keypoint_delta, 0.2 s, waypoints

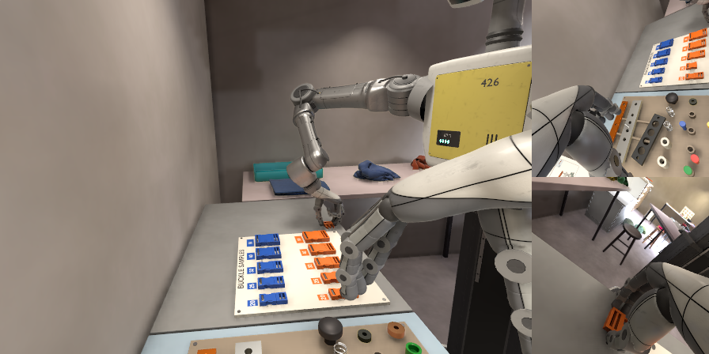R 216 408 953, 0 100 0, 99 0 10, 31, tips 14 25 135, 26 72 136, 7 72 136, -11 44 71. L 134 158 195, 0 100 0, 74 0 -67, 104, tips 9 10 133, 25 -112 135, 6 -113 135, -11 -113 131. Base. Camera 1224, -1 23 97, 100 4 0

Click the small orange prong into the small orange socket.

R500500500516500501484500498t501508498i499495498m500496498r500500499 L500500500
